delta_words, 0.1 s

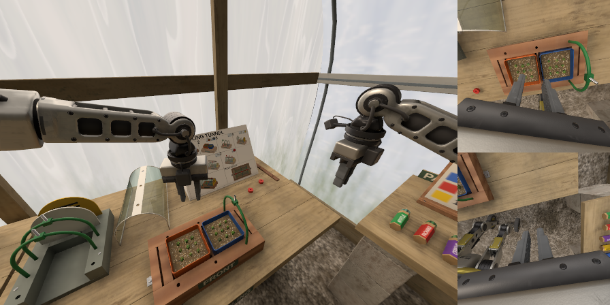R 305 269 324, 0 100 0, 87 0 50, 14. L -110 326 325, 1 100 1, 99 -1 11, 32. Base. Head -10 29. Camera 558, 0 49 87, 100 0 0

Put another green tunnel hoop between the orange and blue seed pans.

R right 0 L left 52 near 12 cw 9 tipleft 1
